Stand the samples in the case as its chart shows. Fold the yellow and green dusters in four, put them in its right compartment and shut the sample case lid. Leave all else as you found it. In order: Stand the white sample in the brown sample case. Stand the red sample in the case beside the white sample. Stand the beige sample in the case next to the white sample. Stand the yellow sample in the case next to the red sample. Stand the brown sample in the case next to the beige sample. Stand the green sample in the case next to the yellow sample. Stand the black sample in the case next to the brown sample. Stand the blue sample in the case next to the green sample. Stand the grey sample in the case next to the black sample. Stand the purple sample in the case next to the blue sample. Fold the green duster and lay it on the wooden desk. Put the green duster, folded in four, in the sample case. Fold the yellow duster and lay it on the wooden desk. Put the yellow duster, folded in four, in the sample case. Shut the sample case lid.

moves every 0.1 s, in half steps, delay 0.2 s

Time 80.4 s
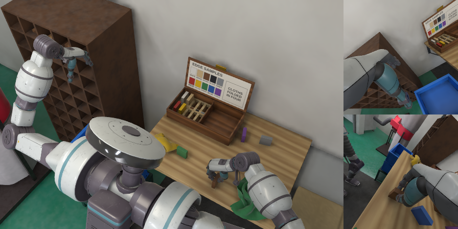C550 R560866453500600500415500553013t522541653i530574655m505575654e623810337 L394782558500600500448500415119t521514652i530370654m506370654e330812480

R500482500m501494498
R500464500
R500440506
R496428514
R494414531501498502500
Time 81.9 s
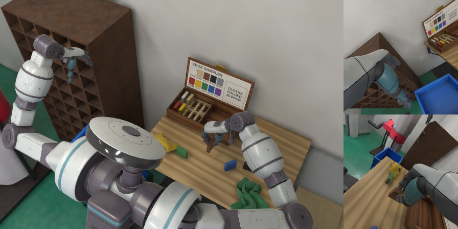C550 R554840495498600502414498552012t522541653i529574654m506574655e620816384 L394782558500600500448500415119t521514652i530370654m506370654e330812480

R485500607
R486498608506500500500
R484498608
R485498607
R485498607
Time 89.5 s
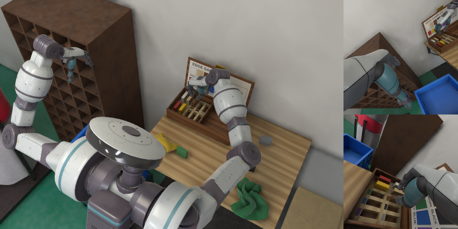C550 R539846573498600506427494568022t521536653i529579655m506580655e586810446 L394782558500600500448500415119t521514652i530370654m506370654e330813480

R484490428498536501500t501491500i500509500m500508500
R481500427498536501500
R481502427497536503500t500498500
R481504427497536503500e534514448
R481502427497536503500
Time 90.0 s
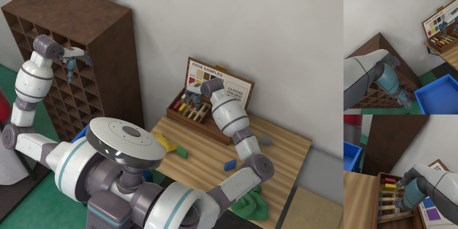C550 R535844555500600506453495588043t522526653i529590654m506590654e598815430 L394782558500600500448500415119t521514652i530370654m506370654e330813480

R481500427498538501500
R479504426496538501500
R482502426497536500500
R482502429497536500500
R482504429496536501500
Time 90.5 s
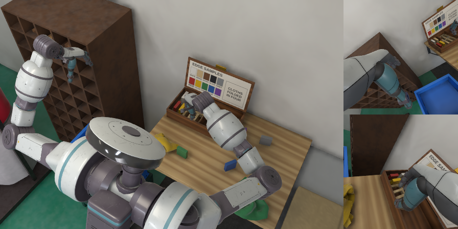C550 R530844536500600505484495599044t521526653i529590654m506590654e603820420 L394782558500600500448500415119t521514652i530370654m506370654e330813480

R481502427496536501500e501514486
R481504427496536501500e499514490
R481504427497538500500e493516495
R482510429494538500500
R482512432494538500500
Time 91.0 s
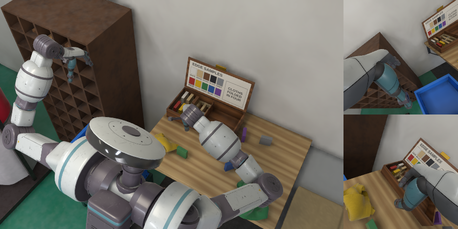C550 R526845518500600504517497599044t522526653i529590654m506590654e604825415 L394782558500600500448500415119t521514652i530370654m506370654e330813480

R482520435494536500500
R481526437494536500500
R484530443496534498500
R487530451496530498500e478528502
R490526464496522498500e483520501
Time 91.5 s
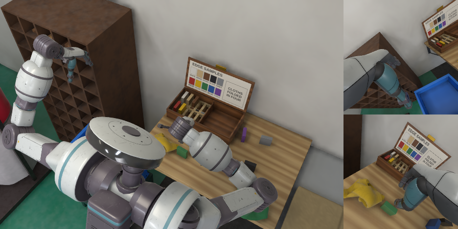C550 R521849501499600502547499588044t522526653i529590654m506590654e599833414 L394782558500600500448500415119t521514652i530370654m506370654e330813480

R494522474496516498500e486516502
R497514487e490510503
R499506496497504500500e495504504
hold
hold
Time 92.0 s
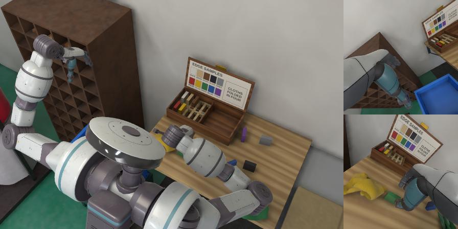C550 R520854495500600501558499582044t522526653i529590654m506590654e596837413 L394782558500600500448500415119t521514652i530370654m506370654e330813480

hold
hold
hold
R498502501
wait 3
R498508501
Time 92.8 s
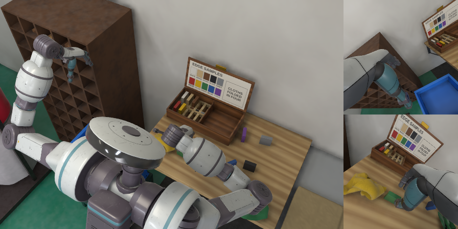C550 R520854496500600500558500581044t522526653i529590654m506590654e596837414 L394782558500600500448500415119t521514652i530370654m506370654e330813480

R500518503500498500500
R498530504
R498536504500498500500
R497538503
R497538503
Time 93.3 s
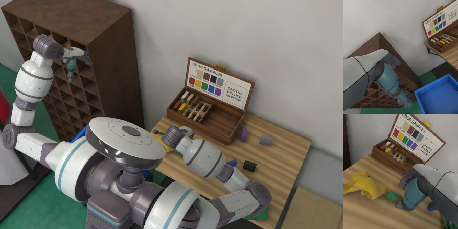C550 R520859496500600500557500582044t522526653i529590654m506590654e595839412 L394782558500600500448500415119t521514652i530370654m506370654e330813480

R498532501e501506489
R500524500
R500512500
hold
R500500500
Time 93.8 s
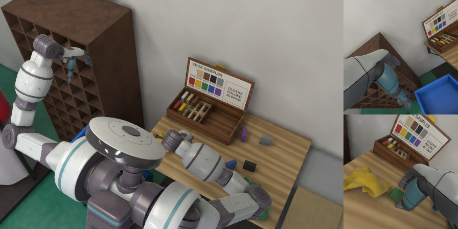C550 R519866497500600500557500582044t522526653i529590654m506590654e595841410 L394782558500600500448500415119t521514652i530370654m506370654e330813480

hold
hold
Rt500504500i500498500m500497500
Rt500506500i500497500m500496500
Rm500496500
Rt500504500i500497500m500496500
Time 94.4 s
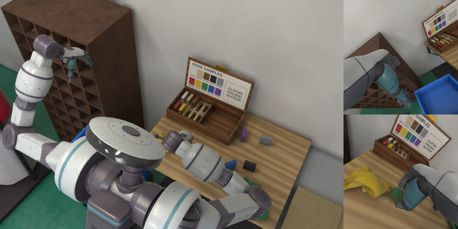C550 R519866497500600500557500582041t522527653i529589654m506589654e595841410 L394782558500600500448500415119t521514652i530370654m506370654e330813480

Rt500504500i500497500m500496500
Ri500497500m500496500
Rt500504500i500497500m500496500
Rt500504500i500497500m500496500
Ri501497500m500496500
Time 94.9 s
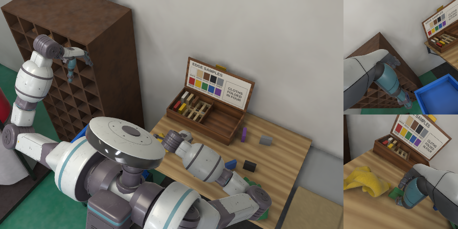C550 R519866497500600500557500582028t522535653i529584654m506582654e595841410 L394782558500600500448500415119t521514652i530370654m506370654e330812480

Rt499504500i501497500m500496500
Rt499504500i500497500m500496500
Rt500504500i500497500m500496500
Rt500504500i500497500m500495500
Rt500499500i500497501m500501500
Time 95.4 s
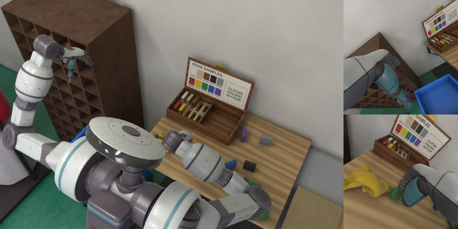C550 R519866497500600500557500582017t521540653i530580654m506576654e595841410 L394782558500600500448500415119t521514652i530370654m506370654e330812480

Ri500497501m500501500
Ri500496500
Ri500494500
Rt500502500i500498500m500499500
Rt501509498i500496498m500497499
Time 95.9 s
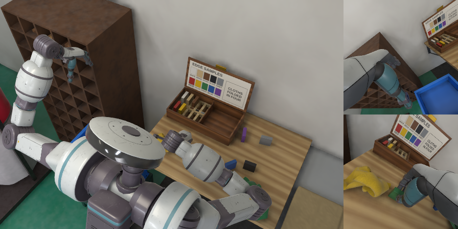C550 R519866497500600500557500582017t521538653i530575655m506576655e595841410 L394782558500600500448500415119t521514652i530370654m506370654e330813480

Rt502515496i500493497m500495498
Rt502518495i499490496m500495498
Rt502516495
Ri499489496m500495498
hold
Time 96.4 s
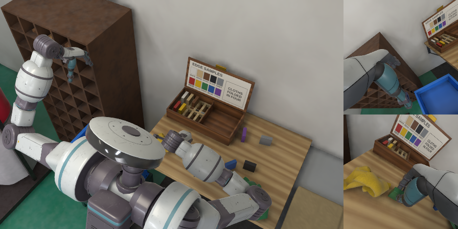C550 R519866497500600500557500582013t521542653i530575654m506575654e595841410 L394782558500600500448500415119t521514652i530370654m506370654e330813480

hold
R500484500
R500466500500498500500
R500448503500494500500
R501444507500488500500
R502444514500478500500e522462513
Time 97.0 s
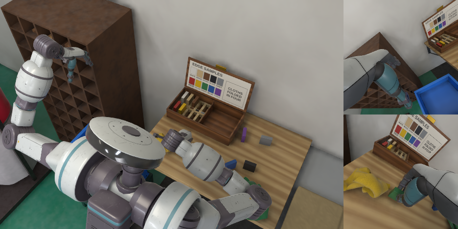C550 R519862497500600500556500583013t521542653i529575654m505575654e596839411 L394782558500600500448500415119t521514652i530370654m506370654e330812480

R503448519502470499500e531456506
R505452522503464500500e533458499
R506454523501464502500e530464493
R506458526501462502500e528464492
R504464530501462502500e525466492
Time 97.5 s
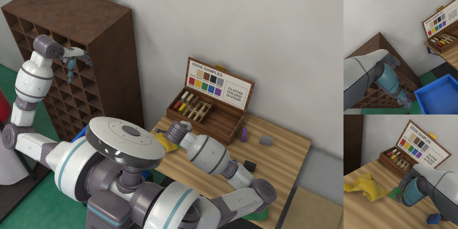C550 R520850500501600501539499592013t521542653i529575654m505575654e600831413 L394782558500600500448500415119t521514652i530370654m506370654e330813480

R507474536501462502500e522472492
R508480540503464503500e519476495
R509486548504464502500e515478496
R510494549503462503500
R510496552501462502500
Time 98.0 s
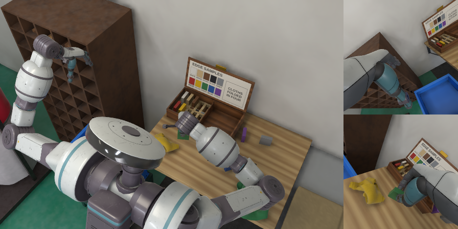C550 R521842508500600501507499600013t521542653i529575654m505575654e606823413 L394782558500600500448500415119t521514652i530370654m506370654e330813480

R510500552501462502500t501515495i500489497
R509500555504464502500
R511500553504464502500
R511500553503464500500
R511498553501462502500
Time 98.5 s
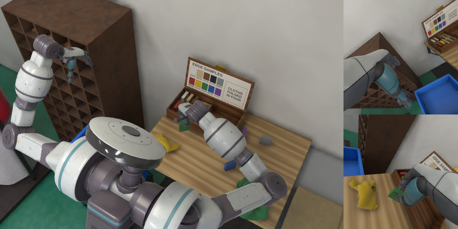C550 R523841522498600503472497596013t521542653i530575655m505575654e607818415 L394782558500600500448500415119t521514652i530370654m506370654e330812480

R508498553503462503500
R508498553503464503500
R508498553503464500500
R508500553503464500500
R510500552503464500500
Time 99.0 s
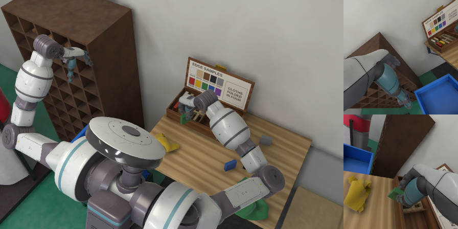C550 R525840536496600503443496582013t521542653i530574655m505575654e604815423 L394782558500600500448500415119t521514652i530370654m506370654e330812480

R510500552503464500500e472482547
R510500552503464500500e468480553
R509508555502466499500
R510524565500476500500
R509536573500488500500
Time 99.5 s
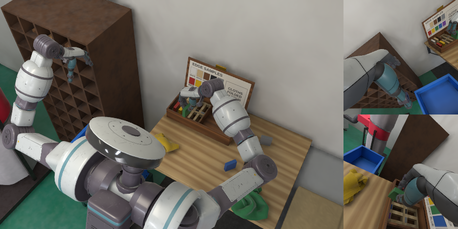C550 R527840549495600503420494559013t521542653i530574655m505575654e596811435 L394782558500600500448500415119t521514652i530370654m506370654e330812480

R509556563
R506566545
R505560522
R502546506
R502524499
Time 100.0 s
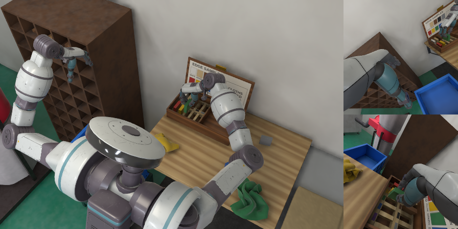C550 R529850563494600502415494552013t521542653i530574655m505575654e586813444 L394782558500600500448500415119t521514652i530370654m506370654e330812480

hold
hold
hold
hold
R500502500
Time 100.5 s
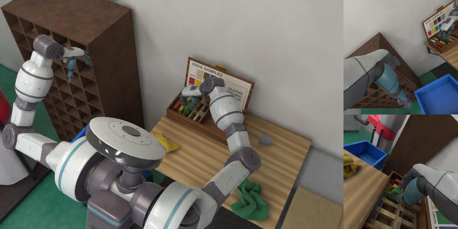C550 R529857564495600503415494552013t521542653i530574655m505575654e585815444 L394782558500600500448500415119t521514652i530370654m506370654e330813480

R500504500503500500500
R502506499
R500508497503502500500
R500508497e508502494
R500508497e506502495
R502504499501500502500e503502495
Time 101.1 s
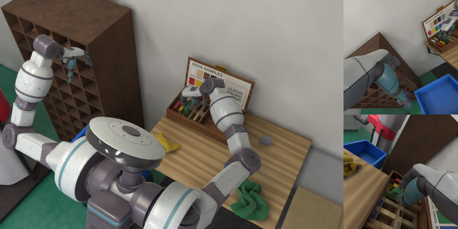C550 R529858563495600505415493553013t521542653i530574655m505575654e585817443 L394782558500600500448500415119t521514652i530370654m506370654e330813480

R500504500
R500504500
R500506500
R500508500
R500510500
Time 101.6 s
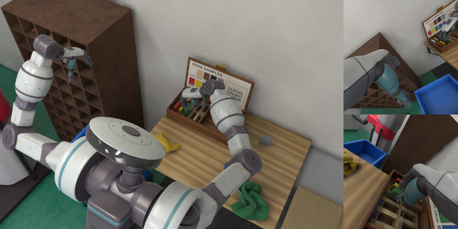C550 R529859563494600505415492553013t521542653i530574655m505575654e586817442 L394782558500600500448500415119t521514652i530370654m506370654e330813480

R500510500
R500508500
R500506500
R500506500
hold
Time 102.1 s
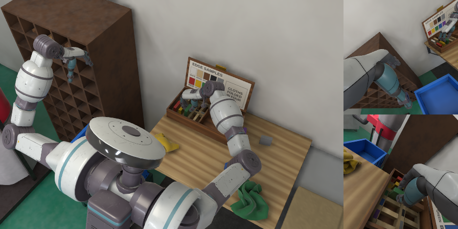C550 R530861563494600505415492553013t521542653i530574655m505575654e585818442 L394782558500600500448500415119t521514652i530370654m506370654e330813480

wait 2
Rt501511497i500492497m501496498
Rt500504499i500497499m500498499
Rt500499500i500501500m500501500
hold
Ri500501500m500501500
Rt500499500i500501500m500501500
Rt500498500i500502500m500503500
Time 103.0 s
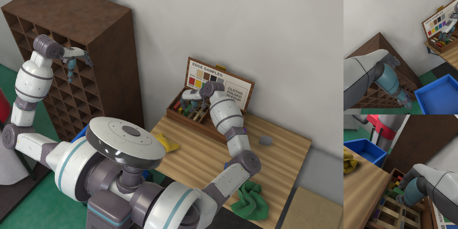C550 R530862563494600505415492553016t521540653i530576655m505576654e585819442 L394782558500600500448500415119t521514652i530370654m506370654e330813480

Ri500502500m500502500
Ri500502500
hold
Rt501499500
hold
hold
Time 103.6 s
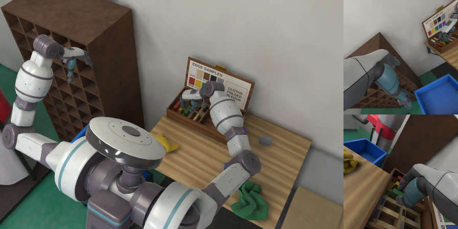C550 R530862563494600505415492553021t521537653i530579655m505579654e585819442 L394782558500600500448500415119t521514652i530370654m506370654e330813480

hold
R500484500
R502466499
R508444491500504500500
R517436480500510500500
R533432462500522500500e558476457
R543442448498528501500e568478441
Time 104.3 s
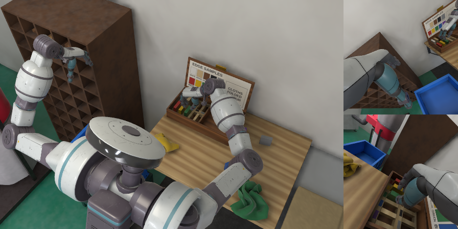C550 R531853561494600505417492555021t521537653i530579655m505579654e589815440 L394782558500600500448500415119t521514652i530370654m506370654e330813480

R533466459498522501500e548488455
R513486481
hold
hold
hold
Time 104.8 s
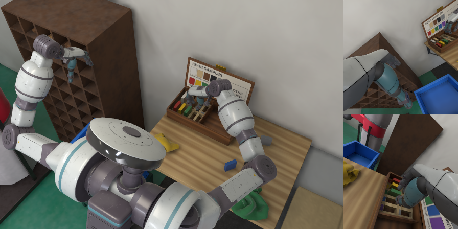C550 R537845554495600506426492567022t521537653i530579655m505579654e598813432 L394782558500600500448500415119t521514652i530370654m506370654e330813480

hold
hold
R503498497
hold
hold
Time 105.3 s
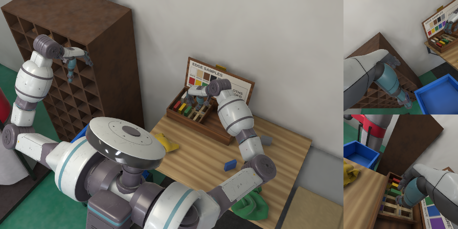C550 R537845554495600506426492566022t521537653i530579655m505579654e598813432 L394782558500600500448500415119t521514652i530370654m506370654e330813480

hold
hold
R527496470499514498500t500498500i500502500m500502500
R552492438497528500500t500495500i500505500m500505500
R568492417497536500500t500492500i500508500m500509500
R567498415498536501500t500491500i500509500m500510500
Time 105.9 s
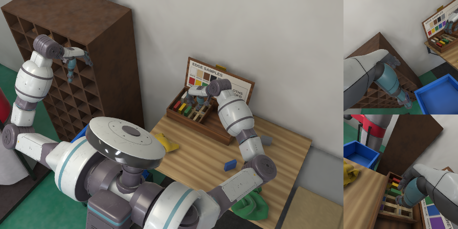C550 R538845553495600505427493569022t521537653i530579655m505579655e600813430 L394782558500600500448500415119t521514652i530370654m506370654e330813480

R567500418498536501500e555498401
R567504421497534500500e551494402
R565502422497534500500
R567502421497534500500
R568500419497536500500
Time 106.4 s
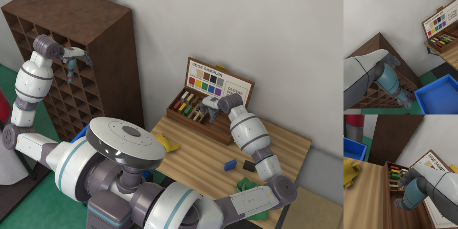C550 R557844530498600505455494589043t521526653i530590655m505591654e617813400 L394782558500600500448500415119t521514652i530370654m506370654e330813480

R568500419497536500500
R565504419496534501500
R567502421496534501500e524480407
R567502421497534500500e519476408
R567502421496536498500e517474408
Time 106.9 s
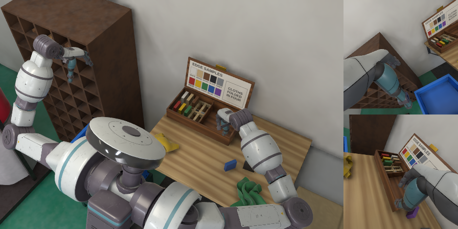C550 R574844510498600504485496599043t521526653i530590655m505591655e624811375 L394782558500600500448500415119t521514652i530370654m506370654e330813480

R565504419496536498500
R567504421497536500500
R567512421497534500500
R565522425497534500500
R557530431496534498500
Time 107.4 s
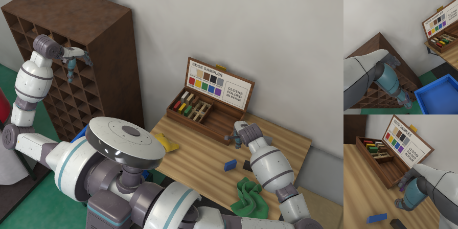C550 R590845491500600503513498599043t521526653i530590655m505591655e626806357 L394782558500600500448500415119t521514652i530370654m506370654e330813480

R549534443497530500500
R535532458497522500500
R525526471497516500500
R511514485
R506506495499504498500
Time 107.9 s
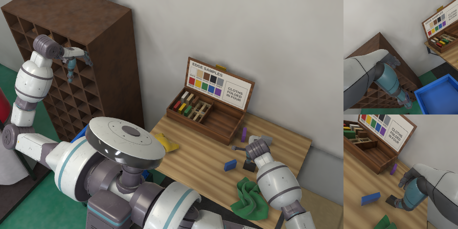C550 R603852475500600501539499592043t521526653i530590655m505591655e626802339 L394782558500600500448500415119t521514652i530370654m506370654e330813480

hold
hold
hold
hold
hold
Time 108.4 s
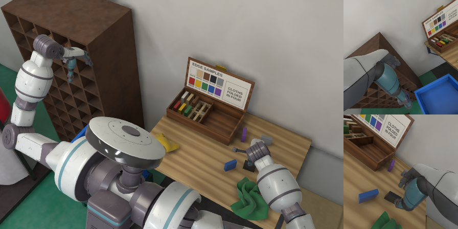C550 R605854473500600500543500590043t521526653i530590655m505591655e626802338 L394782558500600500448500415119t521514652i530370654m506370654e330812480

R497500503
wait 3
R500508500e502496499
R500518500e502498499
R501530502
R500536503501500502500
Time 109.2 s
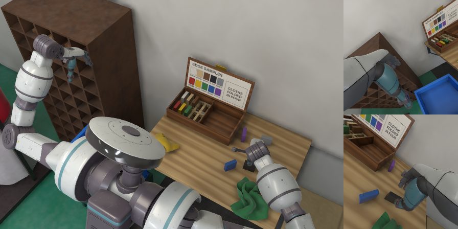C550 R604854474501600500543500590043t521526653i530590655m505591655e626802338 L394782558500600500448500415119t521514652i530370654m506370654e330812480

R500540503
R501540502
R500534500
R500524500
R500512500
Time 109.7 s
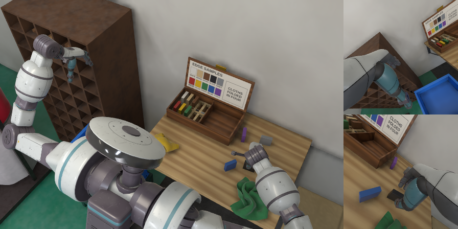C550 R605864474500600500543500590043t521526653i530590655m505591655e625805338 L394782558500600500448500415119t521514652i530370654m506370654e330813480

hold
hold
hold
Rt500504500i500495500m500496500
Rt500505500i500494500m500495500
Rt500505500i500494500m500495500
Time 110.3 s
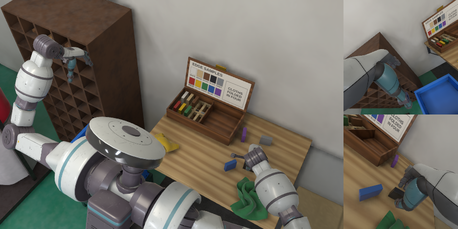C550 R605866474500600500543500590043t521526653i530590655m505591655e625806338 L394782558500600500448500415119t521514652i530370654m506370654e330813480

Rt500504500i500494500m500495500
Rt500503500i500494500m500495500
Rt500503500i500494500m500495500
Rt500504500i500494500m500495500
Rt500504500i500494500m500495500
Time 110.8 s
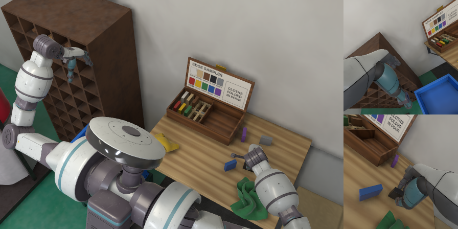C550 R605866474500600500543500590027t521533653i530579655m505582655e625806338 L394782558500600500448500415119t521514652i530370654m506370654e330813480

Rt500504500i500493500m500495500
Rt500504500i500493499m500495500
Rt500501500i500498499m500495500
Rt500499500m500495500
Rm500495500
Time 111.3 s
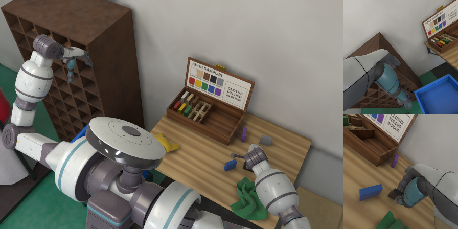C550 R605866474500600500543500590016t521537653i530572655m505575655e625806338 L394782558500600500448500415119t521514652i530370654m506370654e330813480

Rt501505499i500497499m500499499
Rt501513497i500493498m501499498
Rt501519495i500490497m501498498
Rt501518495i499489496m501495498
hold
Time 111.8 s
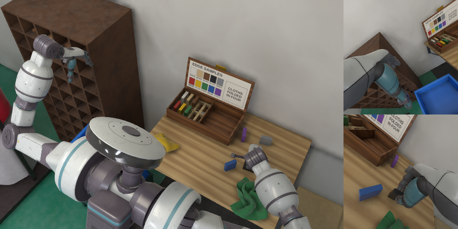C550 R605866474500600500543500590013t521538653i530571654m506573654e625806338 L394782558500600500448500415119t521514652i530370654m506370654e330813480

Rt502515496
hold
Rt502516496
R500498500
R500484500
R498466501
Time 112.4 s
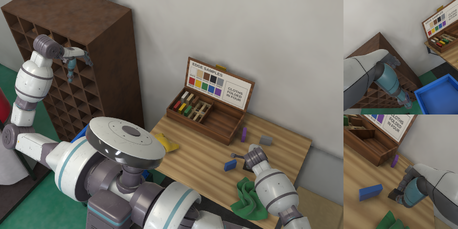C550 R605866474500600500543500590013t521539653i529571654m506573654e625806338 L394782558500600500448500415119t521514652i530370654m506370654e330813480

R497442505500496500500
R492426512500488500500
R486414527500476500500
R477416541502468499500e511480538
R468432558502462499500
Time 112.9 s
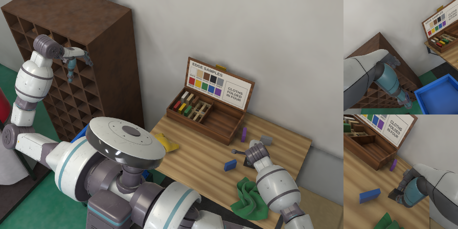C550 R604856475500600501539500592013t521539653i529571654m506573654e626803339 L394782558500600500448500415119t521514652i530370654m506370654e330812480

R461454572503462500500
R454478585501462502500
R449492592501462502500
R446498595503462500500
R449498595504462499500e490518603
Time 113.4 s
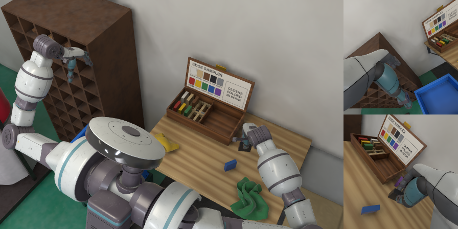C550 R594841493500600502506498600013t521539653i529571654m506573654e627805360 L394782558500600500448500415119t521514652i530370654m506370654e330812480

R449496595504462499500e485512604
R449496595503462500500
R446498595503462500500
R446502595502462499500
R448498596504462499500
